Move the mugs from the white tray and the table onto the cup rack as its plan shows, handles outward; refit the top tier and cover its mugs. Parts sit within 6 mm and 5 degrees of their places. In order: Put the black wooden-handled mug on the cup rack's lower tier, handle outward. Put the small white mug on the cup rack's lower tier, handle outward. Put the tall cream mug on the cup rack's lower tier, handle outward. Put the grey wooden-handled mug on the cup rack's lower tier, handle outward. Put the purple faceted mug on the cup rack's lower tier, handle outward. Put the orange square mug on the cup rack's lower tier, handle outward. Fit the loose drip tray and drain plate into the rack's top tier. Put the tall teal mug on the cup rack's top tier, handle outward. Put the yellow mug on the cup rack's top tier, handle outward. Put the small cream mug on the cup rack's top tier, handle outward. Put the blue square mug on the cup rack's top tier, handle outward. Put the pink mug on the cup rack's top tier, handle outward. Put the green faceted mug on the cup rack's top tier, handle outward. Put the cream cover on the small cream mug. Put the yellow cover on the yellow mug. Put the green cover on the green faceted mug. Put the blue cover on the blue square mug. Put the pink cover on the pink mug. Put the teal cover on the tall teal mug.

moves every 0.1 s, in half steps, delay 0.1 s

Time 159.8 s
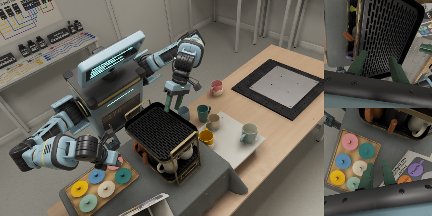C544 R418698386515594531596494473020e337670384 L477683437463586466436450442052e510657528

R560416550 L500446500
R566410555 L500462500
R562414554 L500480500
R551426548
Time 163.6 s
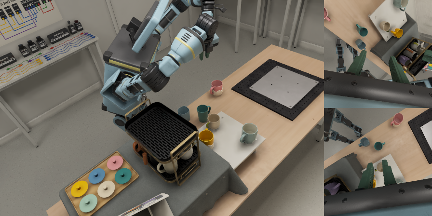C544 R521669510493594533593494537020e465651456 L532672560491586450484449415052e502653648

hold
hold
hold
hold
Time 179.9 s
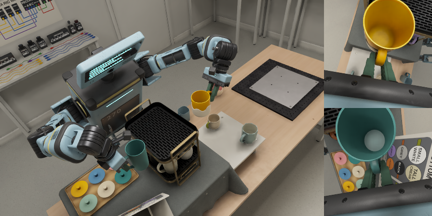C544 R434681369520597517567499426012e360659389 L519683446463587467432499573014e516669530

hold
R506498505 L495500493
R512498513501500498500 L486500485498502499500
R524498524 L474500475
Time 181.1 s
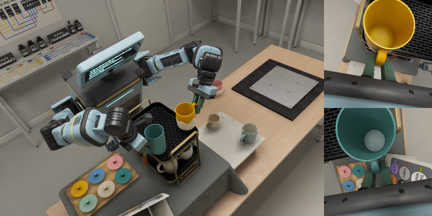C544 R452680386520596517568499427012e372656395 L500683429463586466432499573014e511666517

R520522517 L479522482
R511524509 L488524489
R505522504 L495522496
R499518502 L498516499
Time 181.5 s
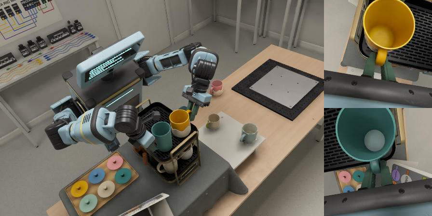C544 R457684390520596517568499427012e375657395 L495688424463586466432499573014e510667514

R500512500 L500512500
hold
hold
hold
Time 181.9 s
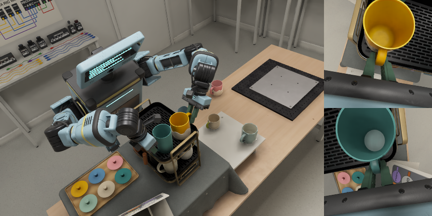C544 R457687390520596517568499427012e375659394 L495690424463586466432500573014e511668515

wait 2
R500502500 L502502501
R500504500501502498500 L503504500
R500504500 L503506500
R500502500502500501519 L500504500500500500518
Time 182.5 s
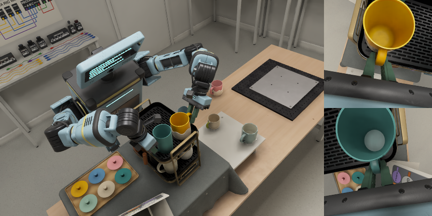C544 R457688390521596517567499426012e374659394 L495691424463586466432500573014e511669515

hold
R500502500500500500500
hold
L500498500
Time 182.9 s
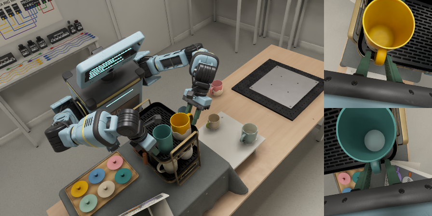C544 R457688390520596518568499426031e374659394 L495691424463586466432500573032e512669515

R497496497 L503496503
R494490495 L506490505
R486480488 L515482513
R479472482 L521472521
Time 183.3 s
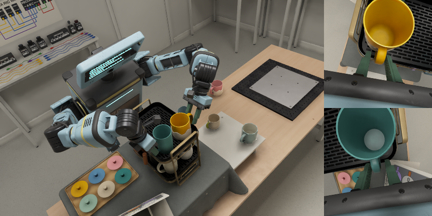C544 R457687389521596518568499426031e374659394 L496690424463586466432500573032e512669515

R472462478 L530464529500496500500
R466452481 L536460532500490500500
R470444498 L537462530500480500500
R480440523 L531472525500468500500
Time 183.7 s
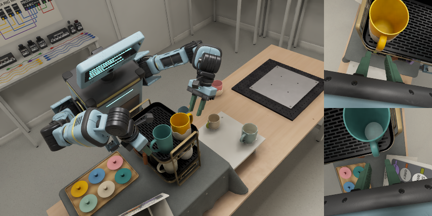C544 R451679385521596518568499426031e371656394 L502683430464586464429500571032e512666519

R494448556e494466522 L524484513500454500500e501478541
R507462580e496466523 L513492503500444500500
R512486593 L508496499500438500500
R515508595 L508500497500436500500
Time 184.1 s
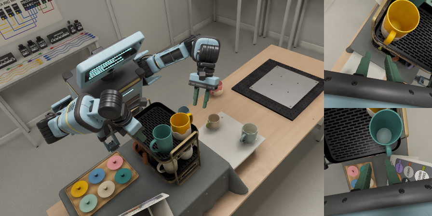C544 R449668396521596517568499426031e370650398 L507679433477586455411500545032e512662528

R514530584 L508502497500436500500
R512536572 L508498499500436500500
R509530550 L508498499500436500500
R505520531 L507500501500436500500
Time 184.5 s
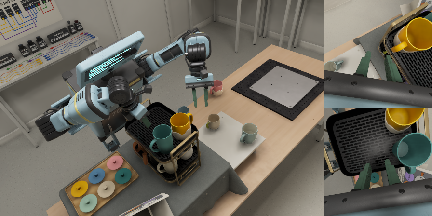C544 R452673414520596517568499426031e369648399 L509679433501586450400500498032e511657533

R502510513 L507500501500444500500
L504500501500454500500
R500500500 L504500501500466500500e491490489
L503500503500478500500
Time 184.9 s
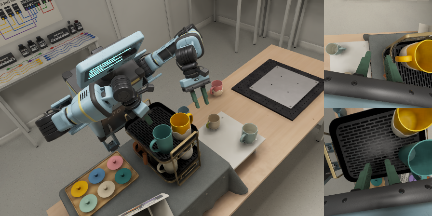C544 R452676418520596518568499426031e370649399 L511679433521586454410500457032e507651532

L502500501
L500498500500498500500
hold
hold
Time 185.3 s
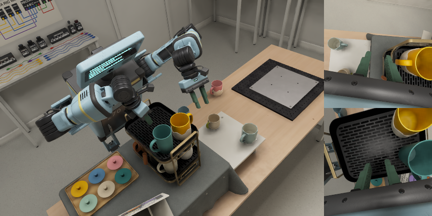C544 R452676419520596518568499426031e370649399 L511679433526586457414500448032e506651531

B499501499
B498504498
B495507495
B492511493
B489515490
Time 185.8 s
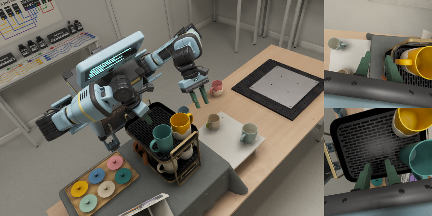C544 R452676419520596518567499426031e369649401 L511679434525586457414500449032e507651532

B487519488
B485522485
B483526483
B480528482
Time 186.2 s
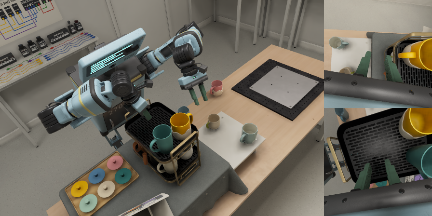C544 R451676426521596517564499424031e368649411 L510679439524586456412500452032e510651536

B479531480
B478533478
B476535477
B475537476
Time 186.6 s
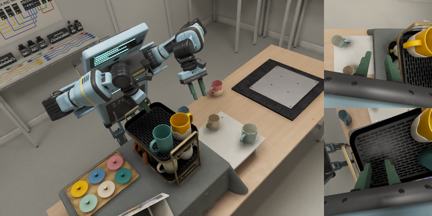C544 R450676438522596516560499420031e366649427 L510679447521586454409500458032e515651544

B474538475
B474538475
B474539475
B474539475
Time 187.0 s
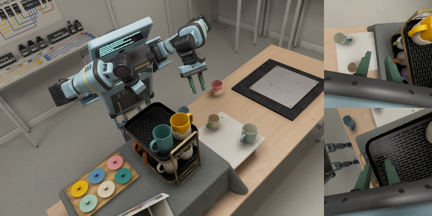C544 R449676453523596514553499415031e365649448 L510679457518586453407500465032e523651553

B474538475
B474537475
B475536476
B477535477
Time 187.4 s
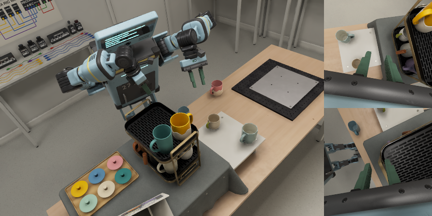C544 R450676467524596512547499412031e365649469 L511679467514586452404500472032e531651562

B478533479
B479531480
B481528482
B483525484
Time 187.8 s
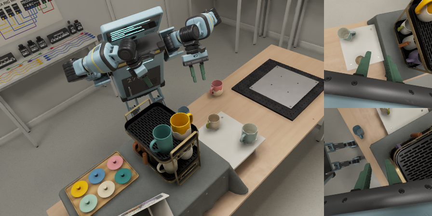C544 R452676480525596510541499409031e367649487 L513679475511586451402500478032e539651569

B485521486
B488517488
B490514490
B493511493
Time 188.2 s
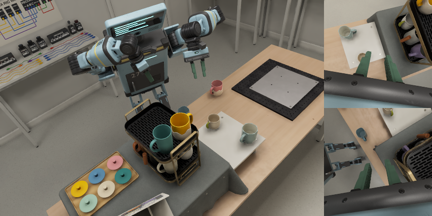C544 R453676488525596509537499407031e369649499 L514679481508586450402499482032e544651574

B495507496
hold
hold
hold
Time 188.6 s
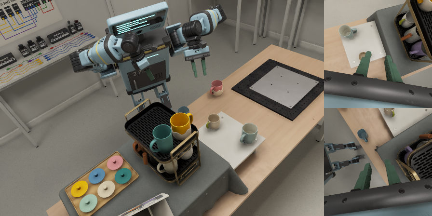C544 R454676491525596509536499407031e370649503 L514679483508586450401499484032e546651575

hold
hold
hold
hold
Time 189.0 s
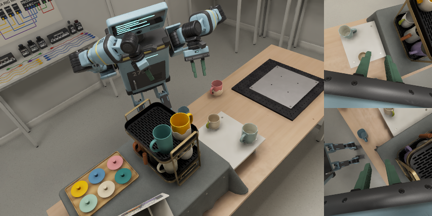C544 R454676491525596509536499407031e370649503 L514679483508586450401500484032e546651575

hold
R502512505 L503508499500492500500
R509528512499498502500 L506520500502482501500
R516552521499496502500 L508538501504468501500
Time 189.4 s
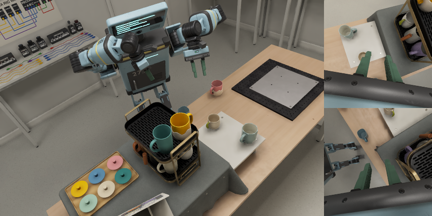C544 R454677491525596509536499407031e370649503 L514679483509586450402500482032e546651575

R523574530499494502500 L511554500506454502500
R527594537499494504500 L515568499508444503500
R531608545498492506500e520524486 L517576500507436505503
R534614548499490504500e528524487 L516580502507432505500
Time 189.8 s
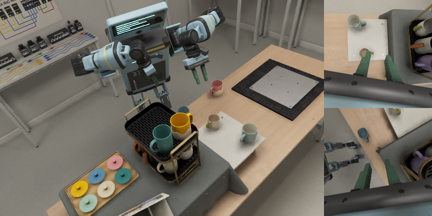C544 R459692497523597509539499408031e371653500 L517690483522588459413499451032e543651571

R534614548499492504503 L516580502506430506500
R533612546499492504500 L515578501506430508500
R533614546499492504500 L512580502506430508500e475522457
R533614546497492503500 L512580502504432508500e476524460
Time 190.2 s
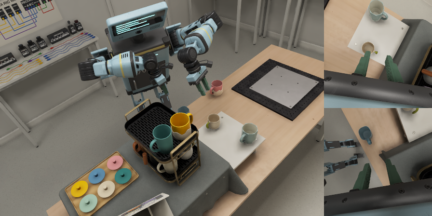C544 R466717508519598509545500411034e379660497 L520708483535591479449499414035e538654562

R531614549497492503500 L511580504501432509500
R534610548497492503500e567536503 L509578503501432509500
R534614548499490504503e574540507 L510578501501430509503
R533614546499490504500 L509578499499432510500
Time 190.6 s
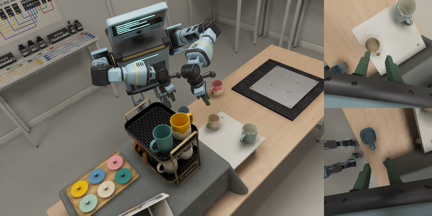C544 R473742518515599508550500414034e393668496 L523725484534594499499500400035e534661554

R531612545497492503500 L508582501497432509500
R530594540497494503500 L507566498495440507500
R525584537497494503500 L504560499498448506500
R517558525 L503542499499462504500
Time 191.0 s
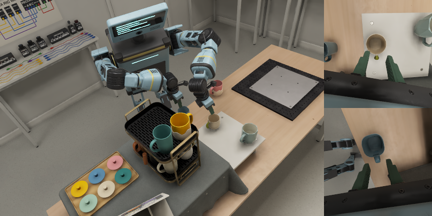C544 R480766528511599508555500417037e409679499 L524742484525596513547500412038e533671548

R510534514500498500500 L500526500497478503500
R504516506 L500512500497490501500
R501506503
hold
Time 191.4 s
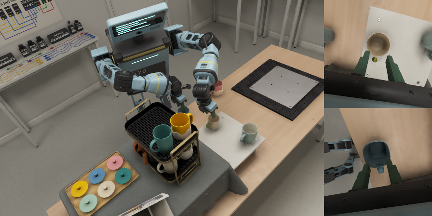C544 R483775532510599507557500418037e414685501 L525748484520597516564500423038e533675546

hold
R491504495 L492508493
R479510486 L485516488
R466520477 L488512492
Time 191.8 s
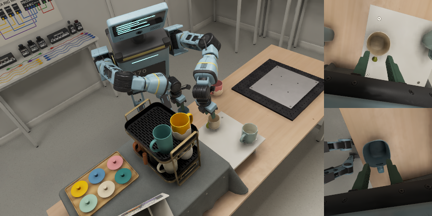C544 R482775531510599507557500418037e414685501 L524749483520597516563500423038e533676546

R458532470 L495508496
R462546476 L490528492
R476556485e492526493 L482554485
R488558492e509526503 L485564488
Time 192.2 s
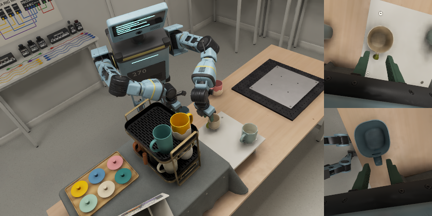C544 R474784526510599507557500418037e408688497 L521755481520597517563500423038e531678543

R497554497e513530505 L494562494
R500544500498500499500e509530503 L500552500
R499534502 L503540503
R502520501 L502522501
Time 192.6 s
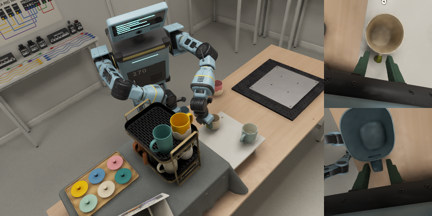C544 R473794525510599507557500418037e410695498 L520767480520597517563500423038e528686540

R502514501 L501518503
R501506498
R500502500 L500502500
hold
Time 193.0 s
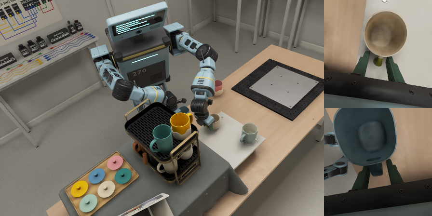C544 R473797525510599507557500418037e410697498 L520770480520597516563500423038e528688540

R500500500500500500463 L500500500500498500462
hold
R500500500
hold
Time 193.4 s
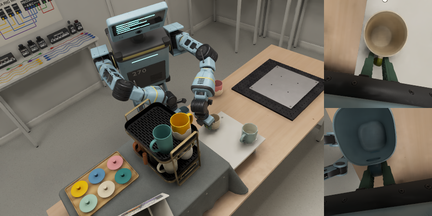C544 R473797525510599507557500418017e410697498 L520770480520597517564500423019e528688540

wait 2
R500494500 L500494500
R500484500 L500484500500502500500
R500462500 L501466504500506500500
R500440500 L500450511500512500500
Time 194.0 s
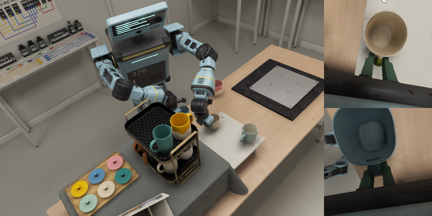C544 R473796525510599506557500418017e410696498 L520768480520597516564500423018e528687540

R496414499 L501436522500526500500
R488398498 L501430534502540501500
R470396494502502501500e452426492 L501428545502552501500
R450400486502506501500 L501430551500562500500
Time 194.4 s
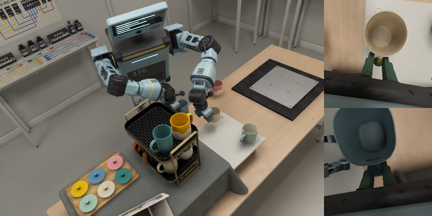C544 R471775525511599506557499418017e402680496 L521754486523597511543500410018e536674549

R426410480500508500500 L500432553500566500500e541442563
R409418476499508502500 L500432555503568499500e537446564
R399424475501510503500 L499432557503568499500
R396426471502510501500 L498432554500566500500
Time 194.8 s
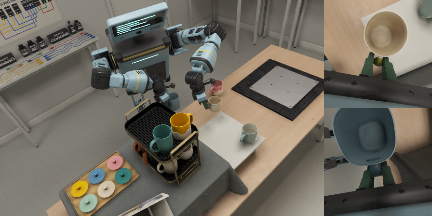C544 R457758521511599506553499415017e387669494 L521741496526597500500500400018e543665559

R395430473502510501500 L500438555500566500500
R395426473501510503500e367470523 L498434554503568499500
R395426473501510503500e367476534 L498432554503568499500e542506572
R394428471502510501500e366490544 L497432556500566500500
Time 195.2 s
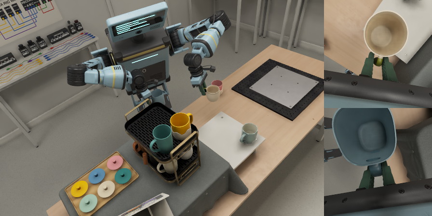C544 R434742515511599505547499412017e358661497 L520726508523597487451500413018e552659576

R394428471502510501500e367510546 L497434556500568500500e537522568
R395426473501510503500e376532545 L495432556501568498500e534526561
R395426473501510503500e387552545 L495434556503568499500e529524557
R397428472499508502500e402558544 L495434557502566501500e524526551
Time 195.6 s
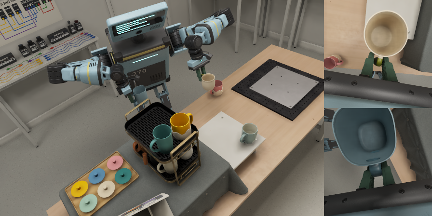C544 R412726509512599505540500408017e329663506 L519711520514596477414500449018e561664591

R405436475499508502500e424552541 L495434557502568501500
R421446478502508501500e446532538 L496434558502568501500
R444462484502506501500 L496434560502568501500
R465476490 L495434557500566500500
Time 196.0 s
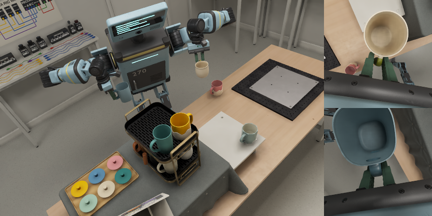C544 R391712504512599504535499406017e311674516 L518697533501597474400500498018e565668603

R483490494501502503500 L495442551502560501500
R495496496 L495450543502550501500
L498464531502536501500
L498478518502522501500
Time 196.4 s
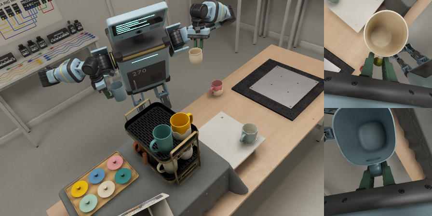C544 R387709503511599504533500406017e309675518 L517684545490596476409501541018e566669608

L499490510500510500500
L499496502500504500500
hold
hold
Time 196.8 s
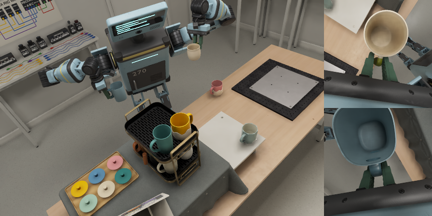C544 R387709503511599504533500406017e309675518 L517681548487597477414501551018e566669609

hold
B501498501
B504495504
B507490507
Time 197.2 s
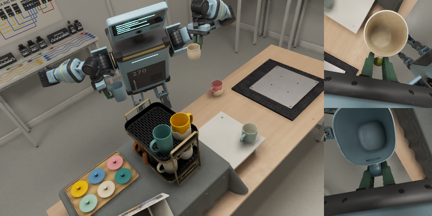C544 R387709502511599504534500406017e309675518 L517681547487597478414500551018e566669609

B510486509
B512483511
B514480514
B517477516
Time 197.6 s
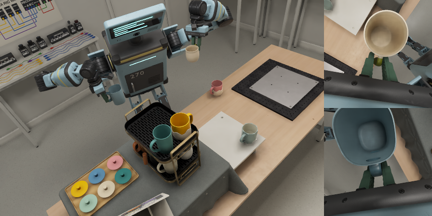C544 R385709495511599504536500407017e307675509 L514681543488597477412500548018e562669607

B519474518
B521471519
B523468521
B524467523
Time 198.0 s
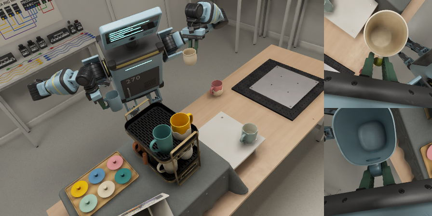C544 R383709481511599505541500409017e305675491 L509681536489597477410500543018e554669603

B525465524
B526464524
B527463525
B528463526
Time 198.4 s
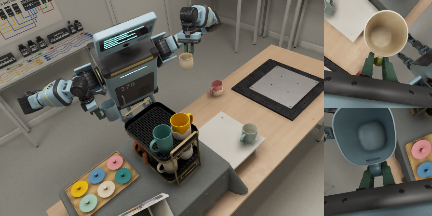C544 R382709462510599506548500412017e302675468 L503681527491597476407500537018e543669596

B528463526
B528462526
B527463525
B526464525
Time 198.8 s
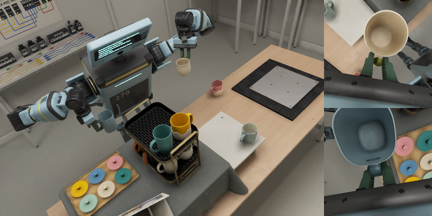C544 R382709442510599507555500416017e302675441 L498681516493597475404500529018e532669589

B525466524
B524467523
B522469521
B520472519
